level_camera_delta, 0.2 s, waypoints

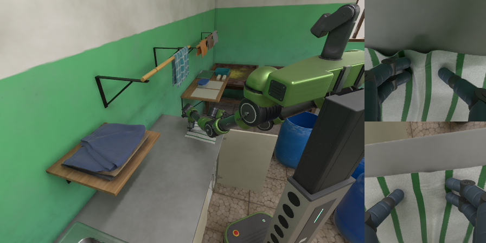R 206 911 1178, 0 100 0, -38 0 -93, 60, tips 0 -40 145, 12 37 146, -12 37 146. L 33 912 1250, 0 100 1, 38 -1 93, 39, tips 0 27 144, 12 -29 146, -12 -28 146. Base. Camera 1838, -3 56 83, 100 5 0

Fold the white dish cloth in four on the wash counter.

R501504499500500500483t500513498i500489499m500490499 L500502499500500500519t500509501i500489502m500488502 B500500500
